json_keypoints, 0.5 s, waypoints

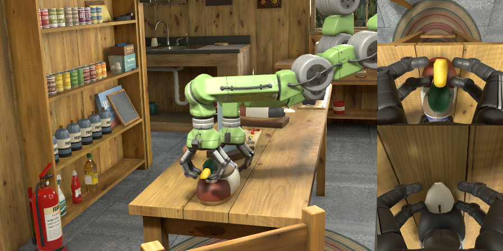R 500 -93 830, 2 3 -100, -84 54 0, 52, tips 18 -34 134, 18 34 133, -18 34 133, -18 -34 134. L 641 140 893, 0 -1 -100, 87 -50 0, 33, tips 18 25 130, 18 -24 130, -18 -25 130, -18 25 131. Base. Camera 918 1476 1375, -17 -96 -23, -98 18 -4
{"right": {"points": [497.9, -96.8, 950.1, 530.9, -112.5, 830.2, 469.9, -73.6, 830.2], "thumb": [18.2, -34.0, 133.6], "index": [18.4, 34.3, 133.3], "middle": [-18.4, 34.1, 133.1], "ring": [-18.4, -34.2, 133.9]}, "left": {"points": [641.5, 140.9, 1013.2, 664.3, 126.6, 893.3, 618.1, 153.0, 893.2], "thumb": [18.2, 24.9, 130.3], "index": [18.4, -24.3, 130.1], "middle": [-18.4, -24.7, 130.1], "ring": [-18.4, 25.1, 130.7]}, "base": [0.0, 0.0, 0.000]}

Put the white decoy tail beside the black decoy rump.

{"right": {"points": [491.6, -106.9, 987.9, 524.7, -122.7, 868.0, 463.5, -83.7, 868.0], "thumb": [18.2, -34.9, 133.4], "index": [18.4, 34.2, 133.2], "middle": [-18.4, 34.2, 133.8], "ring": [-18.4, -34.8, 134.1]}, "left": {"points": [646.5, 150.7, 1050.6, 669.3, 136.3, 930.7, 623.0, 162.8, 930.6], "thumb": [18.2, 25.8, 130.4], "index": [18.4, -24.6, 129.6], "middle": [-18.4, -24.7, 130.2], "ring": [-18.4, 25.9, 129.9]}, "base": [-0.1, 0.0, 0.000]}
